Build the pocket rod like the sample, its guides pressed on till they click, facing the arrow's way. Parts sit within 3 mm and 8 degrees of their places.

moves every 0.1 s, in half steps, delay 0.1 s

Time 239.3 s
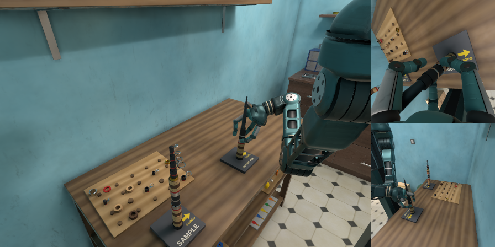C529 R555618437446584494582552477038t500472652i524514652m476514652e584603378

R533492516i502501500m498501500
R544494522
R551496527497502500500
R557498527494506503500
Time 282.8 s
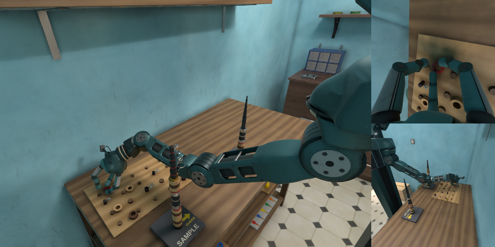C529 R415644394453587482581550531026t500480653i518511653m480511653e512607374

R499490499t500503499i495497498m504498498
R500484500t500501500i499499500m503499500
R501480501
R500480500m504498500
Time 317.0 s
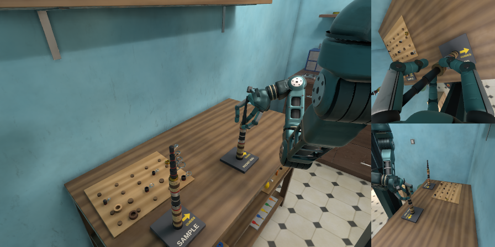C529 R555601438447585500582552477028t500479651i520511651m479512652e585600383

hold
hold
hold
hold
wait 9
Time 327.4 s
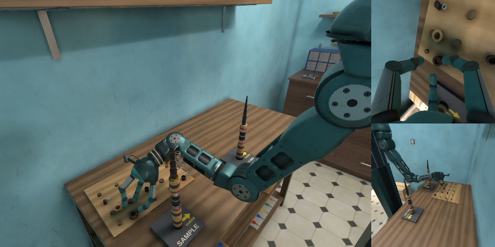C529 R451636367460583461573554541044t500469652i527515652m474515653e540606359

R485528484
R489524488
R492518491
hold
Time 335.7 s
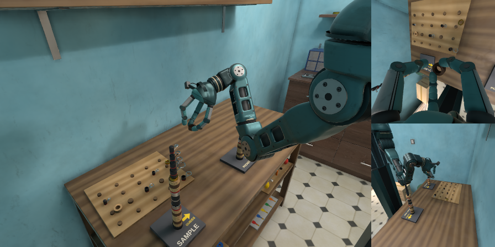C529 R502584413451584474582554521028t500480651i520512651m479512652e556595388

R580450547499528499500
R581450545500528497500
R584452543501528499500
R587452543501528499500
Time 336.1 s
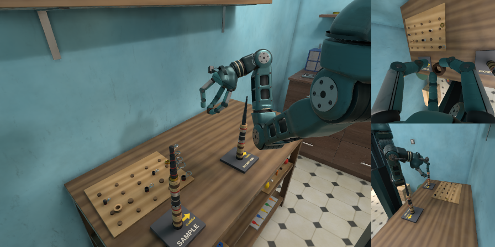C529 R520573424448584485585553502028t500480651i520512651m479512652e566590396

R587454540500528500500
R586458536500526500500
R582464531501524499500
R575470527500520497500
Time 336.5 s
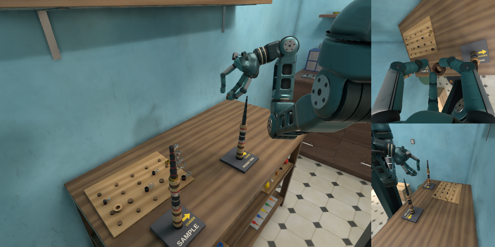C529 R539564432446584497583553485028t500480651i520512651m479512652e580584401

R563480522499512499500
R547490514500506500500
R536500510500504500500
R525510507
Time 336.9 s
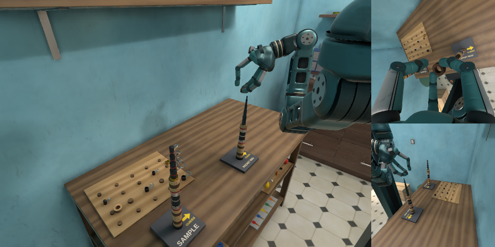C529 R552560436446584501582553478028t500480651i520512651m479512652e589580403

R514520504
R506534500
R500548500
R500562500
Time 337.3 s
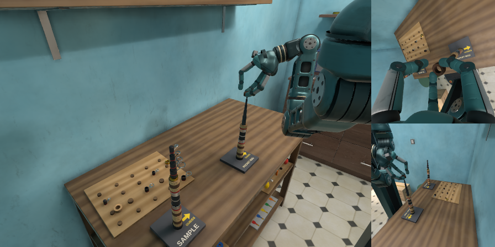C529 R555566437446584501582553478028t500480651i520512651m479512652e591582401

R500568500
R500564500
R500556500
R500546500
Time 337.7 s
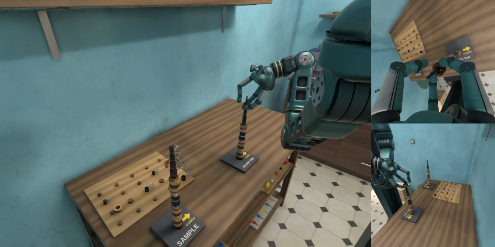C529 R555579437446584501582553478028t500480651i520512651m479512652e589591393

R500536500
R500532500
R500532500
R500538500
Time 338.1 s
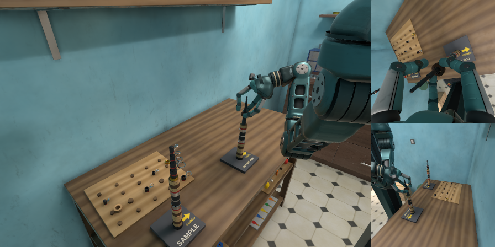C529 R555588437446584501582553478028t500480651i520511651m480512652e588595389

R499542501497500500500
R499538501496502501500t500502500i497498499m504498498
R500528500t500501500i499499500m501499499
R501514499i500500501m501500500
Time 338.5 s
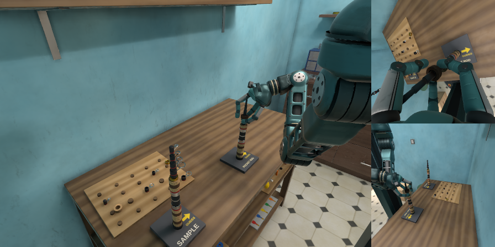C529 R555596437445584500581553476019t500481651i515509650m485509650e586599384

Rt500499501m499500501
hold
Rt500500501m501500500
Rt500501500
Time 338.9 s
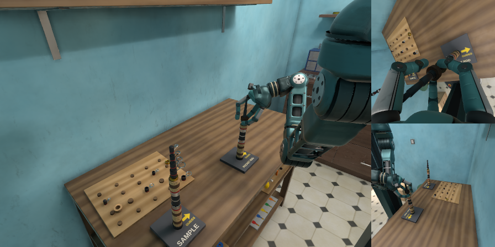C529 R555597437446584500581553476021t500480652i516509651m484509651e586599384

R500500500t500498500i502501501m498501501
Rt500493500i507504501m493504501
Rt500491501i509505502m490506502
Rt500492501i509505501
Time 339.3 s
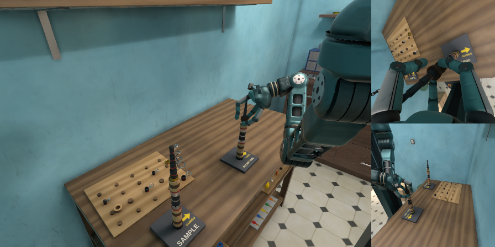C529 R555597437446584500581553476028t500476652i518511651m481511652e586599384

Rt500494501i509505502
R499502501i506503501
Ri501501500
Rt500501500
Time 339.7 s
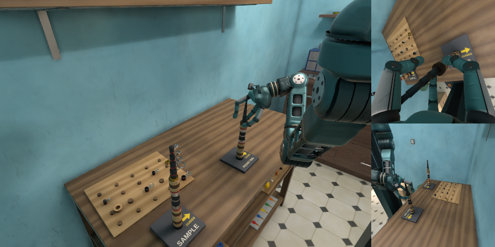C529 R555597438446584500581553476044t500469653i527516653m475515653e586599384

hold
hold
R500502500
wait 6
R500498500t500495500i504502500m495503500
Rt500494500i505503500m494503500
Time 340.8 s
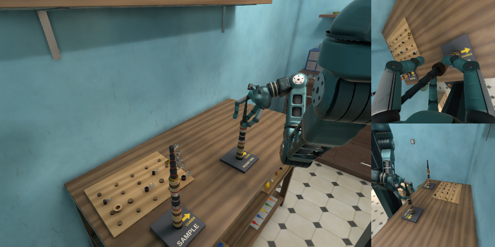C529 R555597438446584500581553476043t500470653i526515652m475515653e586599384

R500498500
R500496500
R501488499
R503476500
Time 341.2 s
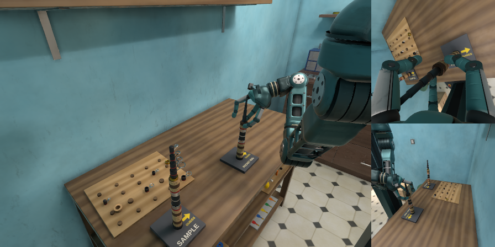C529 R555597438446584500581553476055t500464653i531518652m469518653e586599384

R506460503
R507448505
R501446504
R491450505
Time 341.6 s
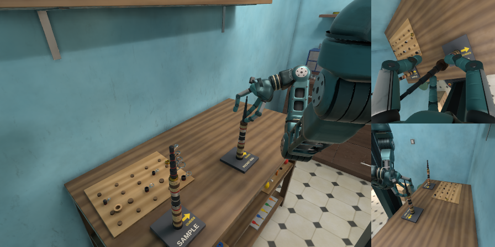C529 R556589438446584500581553476055t500464653i531518652m469518653e588595388

R470456503
R452462500
R431470495
R416478490
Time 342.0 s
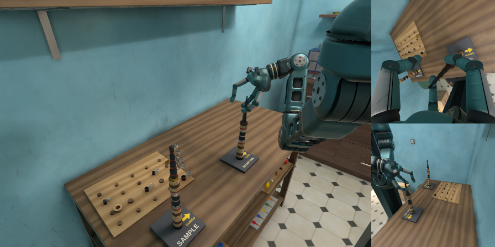C529 R550579439446584500581553476055t500464653i531518652m469518653e586591394

R403488482
R398498476
R397508472
R400514469
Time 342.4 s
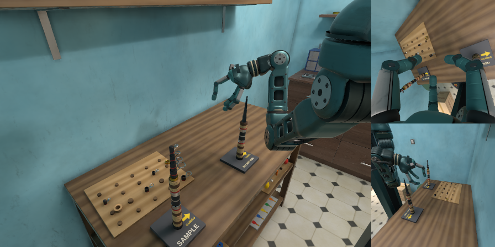C529 R530576435446584500582553476056t500464653i531518652m469518653e574592395

R403522464
R406528461500498500500
R409532458500496500500
R412534456500494503500
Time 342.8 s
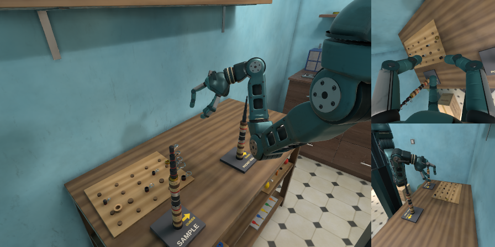C529 R509581428446584499582552476056t500464653i531518652m469518653e561596388

R415540453501488504500
R416544452501484504500
R420546450501484504500
R422548449501482504500
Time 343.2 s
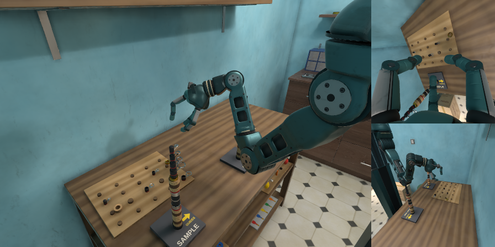C529 R490589418445583495583554483056t500464653i531518652m469518653e553601379

R426552448501482504500
R428554447500482506500
R429556445500482506500
R432556443500484503500
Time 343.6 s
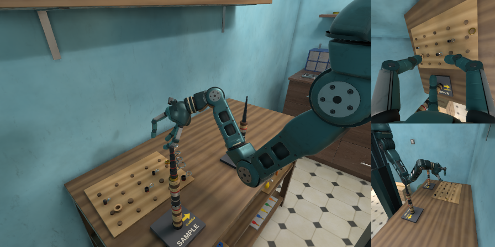C529 R473600406444582488583556495056t500464653i531518652m469518653e549605370

R435558443500484503500
R435560443500482506500
R438562443500482506500
R442564442501482504500
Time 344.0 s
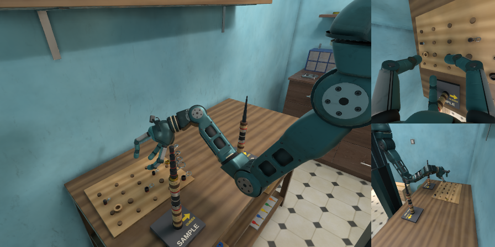C529 R458613393444580480581558506056t500464653i531518652m469518653e546606363

R444562443500484503500
R446558446498486504500
R453550454498490504500
R461542463500494503500
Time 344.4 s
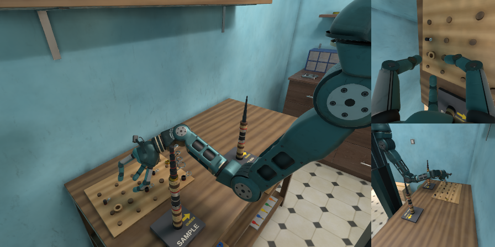C529 R444628379445579473578560516056t500464653i531518652m469518653e541606359

R470532473501496501500
R477524480
R486512491
hold
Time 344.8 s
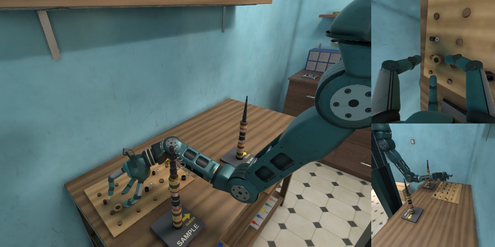C529 R438634374445578472577561518056t500464653i531518652m469518653e539605358

R500500500
hold
hold
R493510495t500505500i496498500m505497500
R485522489
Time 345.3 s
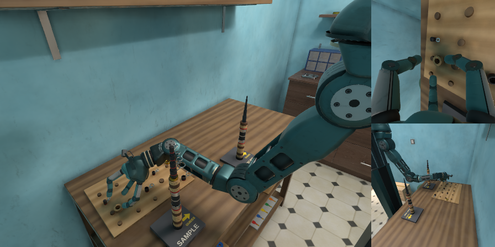C529 R438635374445578472577561518055t500464653i531518652m469518653e538605357

R481528488t500505500i496498500
R479528489t500504499i496498499m504497498
R482522492t500510497i489493496m512493495
R488516492t500499500i499500500m499500500
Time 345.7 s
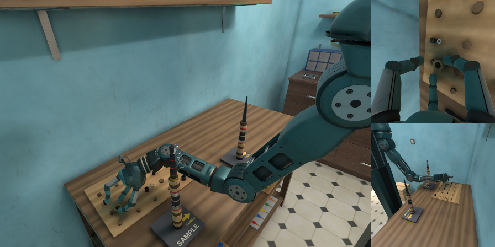C529 R434640371445578472577561518044t500470652i527516652m474515652e536604357

R494510497t500497501
hold
R500500500
Ri502501501
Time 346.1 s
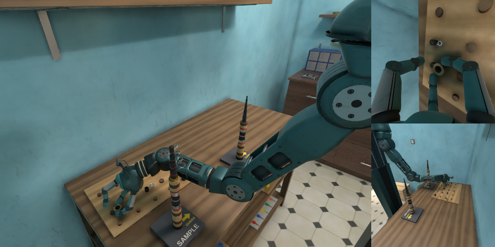C529 R432643371445578472577561518042t500470652i525514651m474515652e535603357

Rt500503500i500500501m502499500
R500502500t500508500i494497501m507496500
R500506500t500511500i491495501m510494500
Rt500503499i497498499m504498499
R499506499t500503498i495497497m506497497
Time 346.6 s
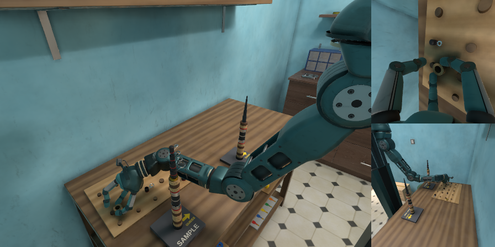C529 R432643371445578472577561518032t500477653i521512653m478513653e535603357

hold
hold
R500496500
R501488499
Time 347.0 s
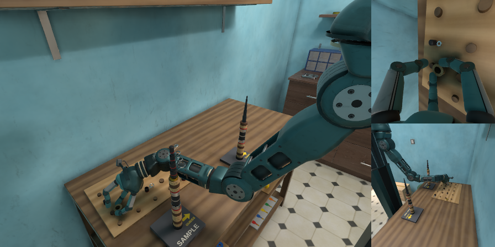C529 R432643371445578472577561518029t500479651i520511651m479512652e535603357

R500478500
R500472500
R500472500
R500476500
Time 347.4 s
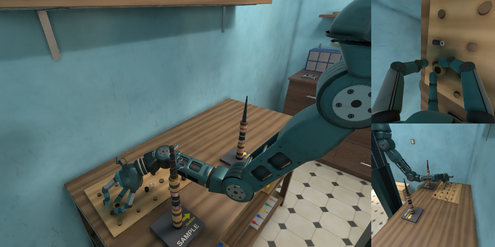C529 R432639371445578472577561518029t500480651i520512651m479512652e535604357

R500486500
hold
hold
hold
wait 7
